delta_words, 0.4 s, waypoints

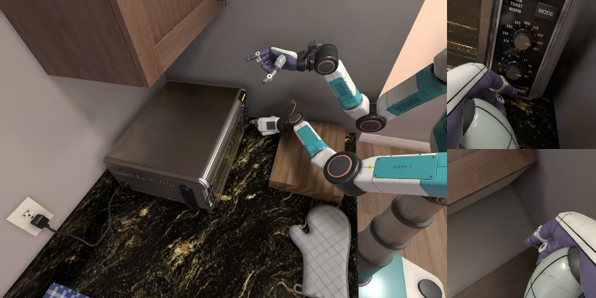R 70 423 729, -88 32 -35, -42 -21 88, 65, tips 15 -10 122, 16 103 119, 6 36 87, -9 31 79, -18 32 71. L 111 746 829, -7 60 79, 100 0 9, 65, tips 15 10 122, 16 -104 118, 6 -36 87, -9 -31 78, -18 -32 70. Camera 792, -7 74 67, 100 9 0

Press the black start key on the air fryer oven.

R right 1 near 2 tipaway 0t500500500i500500500m500500500r500500499l501500500 L right 27 up 66 near 117 tipaway 0 close 1t500500500i500501500m500500500r500500500l501500500
